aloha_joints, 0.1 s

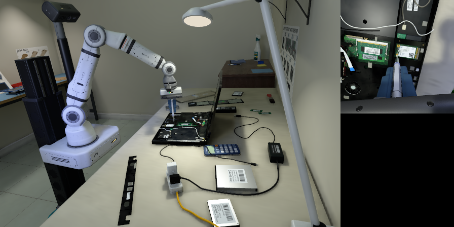R joints -29 21 105 0 54 96, 496 243 96, 0 0 -100, -92 -40 -1, 11. Torso joints 325. Base. Camera 962 -798 505, -39 85 -35, 92 39 -9
[-0.509, 0.360, 1.838, 0.000, 0.939, 1.668, 0.10, 0.325, 0.000, 0.000, 0.000]

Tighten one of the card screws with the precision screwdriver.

[-0.506, 0.355, 1.846, 0.003, 0.936, 1.140, 0.00, 0.325, 0.000, 0.000, 0.000]
